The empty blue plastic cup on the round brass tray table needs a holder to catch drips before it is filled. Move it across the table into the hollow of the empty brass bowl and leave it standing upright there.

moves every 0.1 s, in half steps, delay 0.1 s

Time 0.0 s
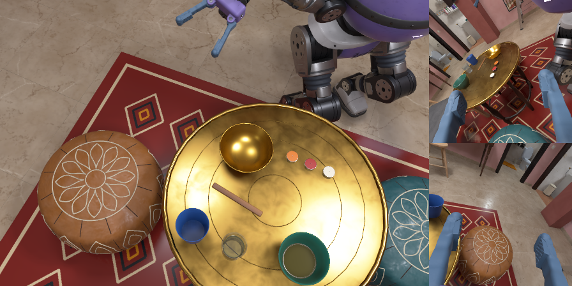C565 R500672396433532434426479565100e597700459 L710704383403524503511534593100e762687461

hold
R500510488500498498500
R501524468503496496500
R504540444505494493500
R505554426508492489500
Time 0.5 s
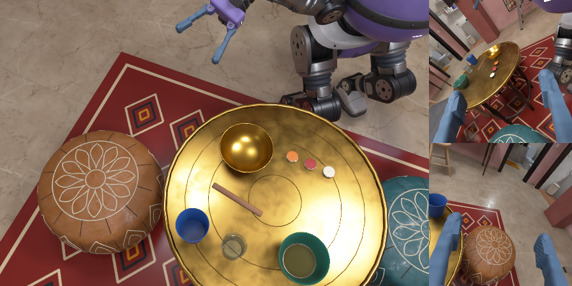C565 R500676391435535433425480563100e597700457 L710704383403524503511534593100e762687461

R506564418508492487500
R507564414508490487500
R509562414508490487500
R508562416508490489500
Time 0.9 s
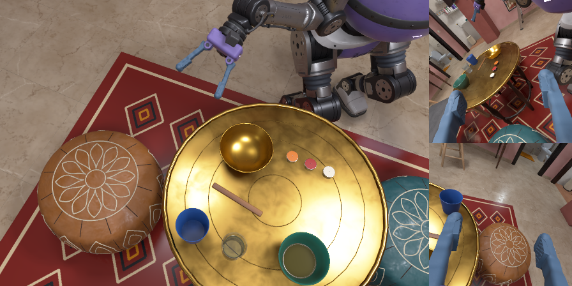C565 R501688375442543431420483557100e594702447 L710704383403524503511534593100e762687461

R509562414508490489500e487500447
R509562414508490487500e485498445
R509562414508490487500e481494448
R506562416508490487500e478492450
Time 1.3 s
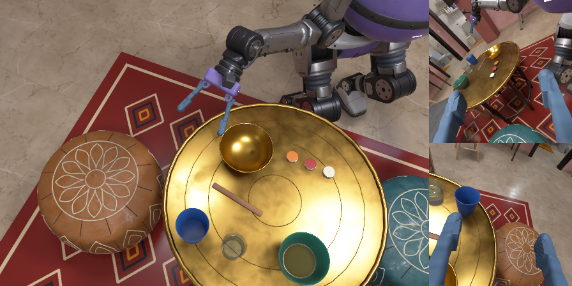C565 R503703353453554430414488549100e591702436 L710704383403524503511534593100e762687461

R506562416508490487500
R506562416508492489500
R504564417508492489500
R502564419508490487500
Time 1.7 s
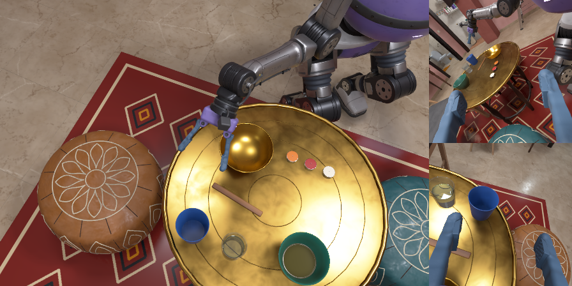C565 R504717334463562431410493542100e586699424 L710704383403524503511534593100e762687461

R501560425508490487500
R499554433506492489500e445476468
R495546448505494493500e440478486
R492536466505496495500e447478491
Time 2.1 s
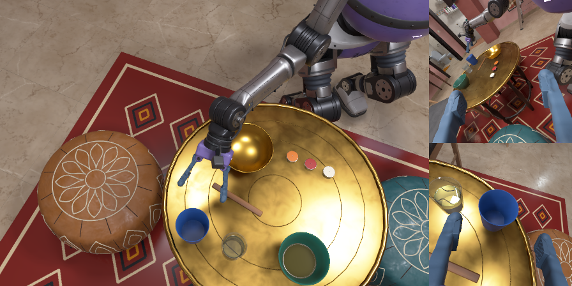C565 R504730318473569432406498535100e576694414 L710704383403524503511534593100e762687461

R494522479e466484494
hold
hold
hold
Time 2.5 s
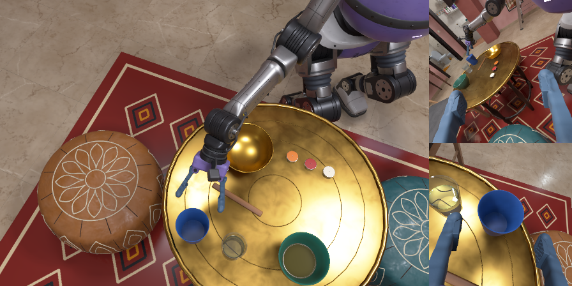C565 R503734314475570433406499534100e568691413 L710704383403524503511534593100e762687461

R500504498
R495520481e475486492
R488536463e455470478
R481546456500500498500e455456456
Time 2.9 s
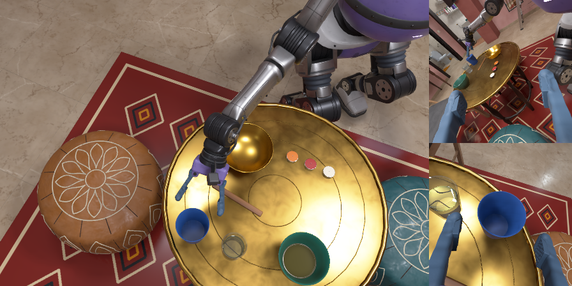C565 R502737311475570433406499534100e566690412 L710704383403524503511534593100e762687461

R481546454
R484536463
R490526474
R494516485
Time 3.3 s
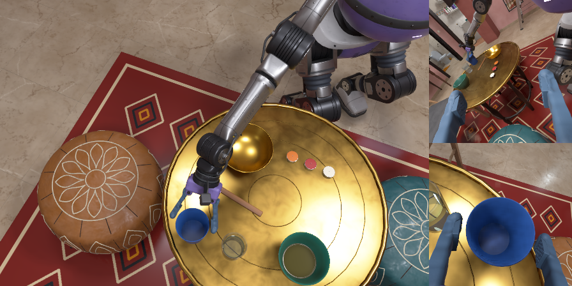C565 R499746303476570433406500534100e558679400 L710704383403524503511534593100e762687461

R497508493
hold
hold
hold
R500502500500500500486
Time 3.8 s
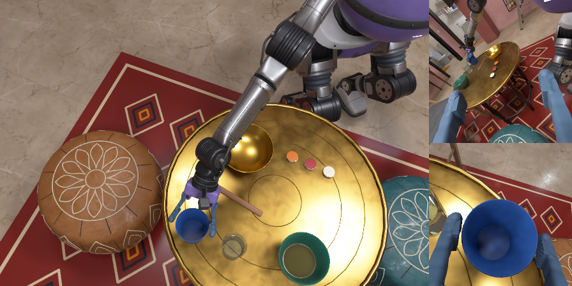C565 R498748301476570433406500534100e557673394 L710704383403524503511534593100e762687461

hold
hold
R500500500
hold
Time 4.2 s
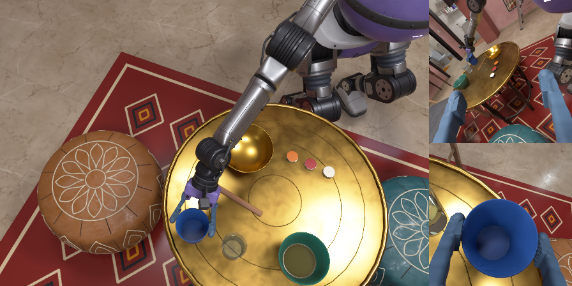C565 R498748301476570433406500534091e557673394 L710704383403524503511534593100e762687461

hold
hold
hold
R500480500
R501458504
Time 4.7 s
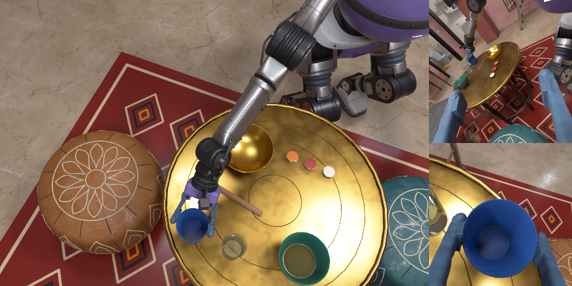C565 R498748301476570433406500534089e557673394 L710704383403524503511534593100e762687461

R509442516e498548569
R518436525
R531438542
R542440560
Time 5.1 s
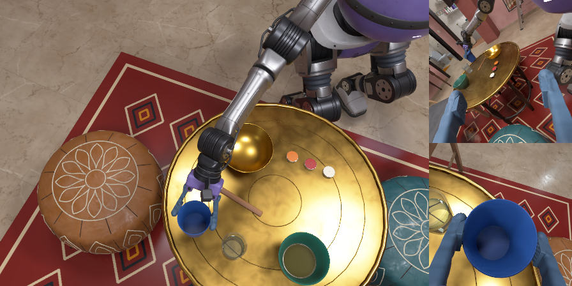C565 R500737304476571433406500534089e557683407 L710704383403524503511534593100e762687461

R550452576500502500500
R553466582e535540591
R554476584
R554484586
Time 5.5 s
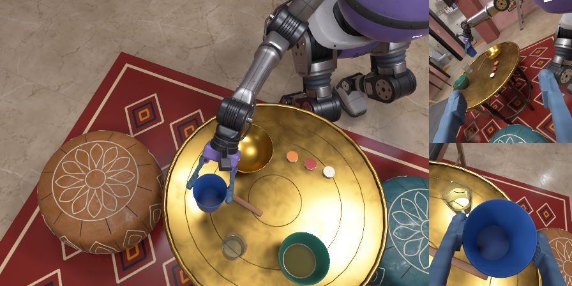C565 R509727318475571434406500535089e562693427 L710704383403524503511534593100e762687461

R556492587500502500500
R556498587
R556506587
R556512587
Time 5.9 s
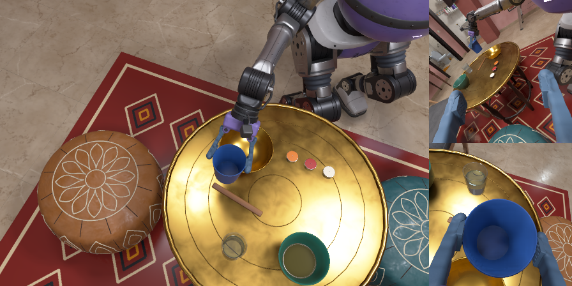C565 R523723340474570434407500537089e571697447 L710704383403524503511534593100e762687461

R551518580500502500500e566500576
R545524569e573500557
R534528550e557498544
R524530537e535494532
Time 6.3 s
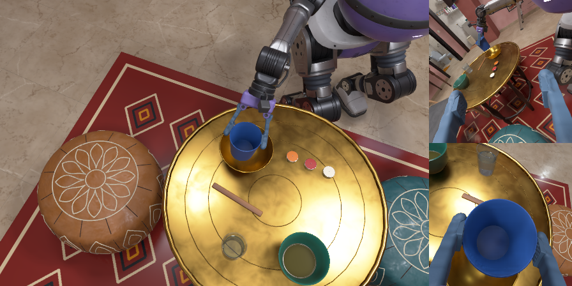C565 R534726357473570434407500538089e585697464 L710704383403524503511534593100e762687461

R515520521
hold
R500502500
hold
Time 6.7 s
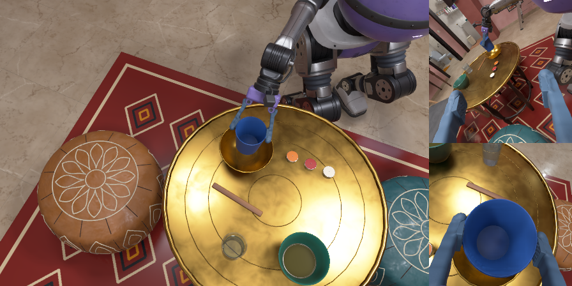C565 R538730362473570434407500537089e591696469 L710704383403524503511534593100e762687461

hold
R500516500e493498505
R500540500e493496507
R500556500
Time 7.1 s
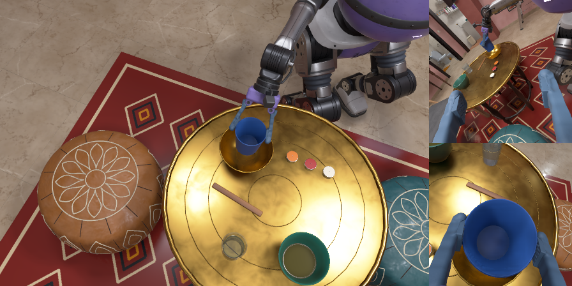C565 R538732362473570434407500537089e590696469 L710704383403524503511534593100e762687461

R502558500
R502550500
R502536500
R500522500
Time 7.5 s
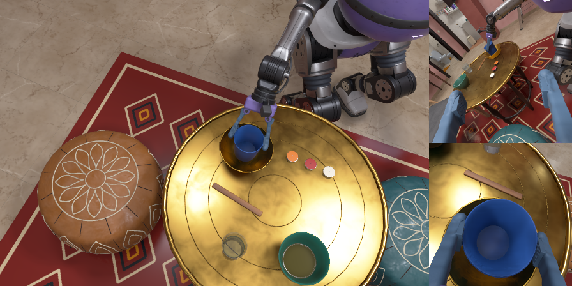C565 R538744362473570434407500537089e590696469 L710704383403524503511534593100e762687461

R500514500
R500506500
hold
hold
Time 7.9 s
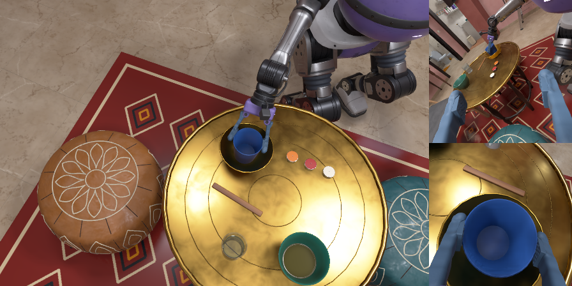C565 R538747362473570434407500537089e590697468 L710704383403524503511534593100e762687461

R500504502500500500511
hold
hold
hold
R501494504
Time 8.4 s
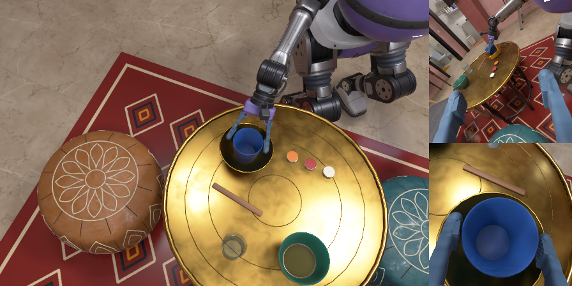C565 R538748362473570434407500537100e590697469 L710704383403524503511534593100e762687461

R507480515e489490527
R513464533e479476551
R518444548e469460572
R524434559e463446585
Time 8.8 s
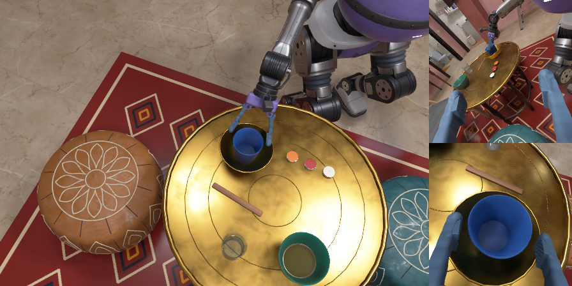C565 R539743366473570434407500538100e588694474 L710704383403524503511534593100e762687461

R526432559e468442582
R523434553e482448568
R517444543
R513460531
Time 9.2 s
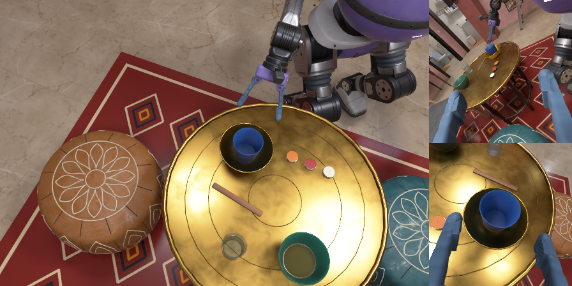C565 R545728379473570434407499538100e582682491 L710704383403524503511534593100e762687461

R506480513
R501496504
hold
R500500500
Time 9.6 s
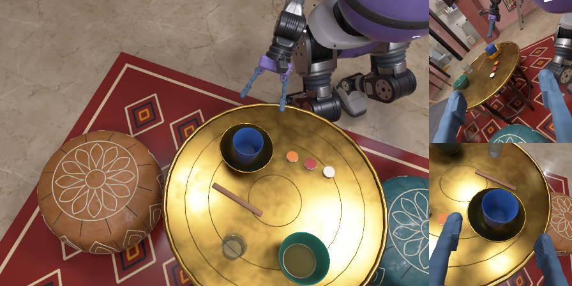C565 R546723383473570434407500538100e584679496 L710704383403524503511534593100e762687461

hold
hold
hold
hold
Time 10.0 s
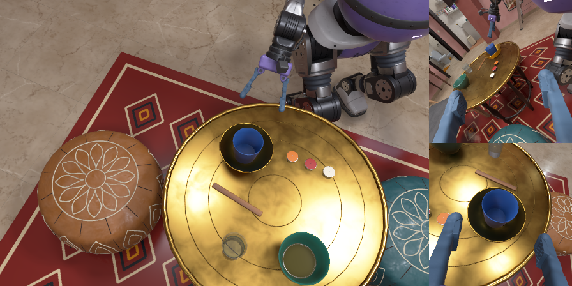C565 R546723383473570434407500537100e584679496 L710704383403524503511534593100e762687461

hold
hold
hold
hold
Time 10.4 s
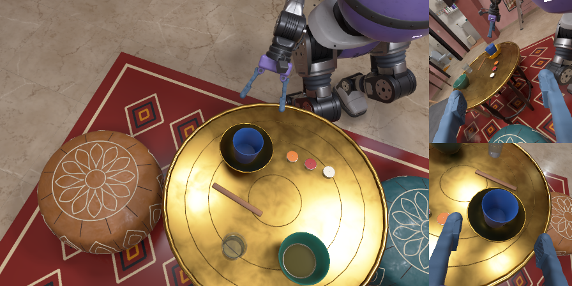C565 R546723383473570434407500537100e584679496 L710704383403524503511534593100e762687461

done
